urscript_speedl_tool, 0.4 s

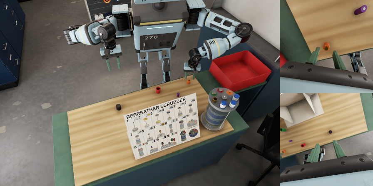R -180 717 768, 6 97 -25, -98 0 -22, 44. L 324 1005 942, 0 100 0, -98 0 18, 43. Base. Camera 1084, -4 78 62, 100 5 0

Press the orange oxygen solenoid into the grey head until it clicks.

speedl(in_tool([0.000, 0.000, 0.000, 0.00, 0.00, 0.00]), a=5) # right
rq_move(154) # right
speedl(in_tool([0.002, 0.000, 0.047, 0.00, 0.00, 0.02]), a=5) # left
rq_move(154) # left
set_base([0.000, 0.000, 0.000])
